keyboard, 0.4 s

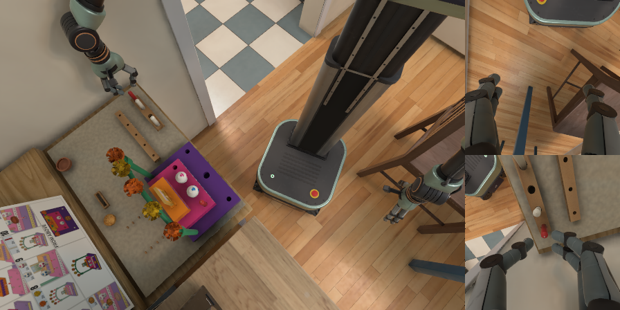R -406 698 471, 0 100 0, -89 0 -45, 28, tips 0 -23 145, 12 22 147, -12 22 147. L 540 967 113, 13 99 -2, 42 -4 91, 126, tips 0 75 145, 12 -74 147, -12 -74 147. Base. Camera 1592, -6 95 30, 100 7 0

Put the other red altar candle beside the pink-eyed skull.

R> a1 f35 w1
